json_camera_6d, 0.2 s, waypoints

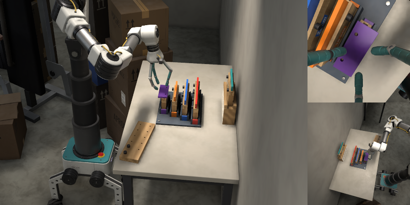R 34 -92 2304, 17 84 52, -98 8 20, 51, tips 0 -31 200, 27 16 200, -28 16 199. Base. Camera 1381, 0 -82 -57
{"arm": {"position": [0.034, -0.092, 2.304], "rotation": [-0.130, 0.544, -0.829, -0.976, 0.077, 0.204], "gripper": 0.051, "thumb": [0.000, -0.031, 0.200], "index": [0.027, 0.016, 0.200], "middle": [-0.028, 0.016, 0.199]}, "base": [0.000, 0.000, 0.000]}

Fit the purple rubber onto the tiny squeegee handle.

{"arm": {"position": [0.015, -0.089, 2.307], "rotation": [-0.131, 0.565, -0.814, -0.741, 0.490, 0.460], "gripper": 0.019, "thumb": [0.000, -0.022, 0.199], "index": [0.019, 0.011, 0.200], "middle": [-0.019, 0.011, 0.199]}, "base": [0.000, -0.001, 0.000]}
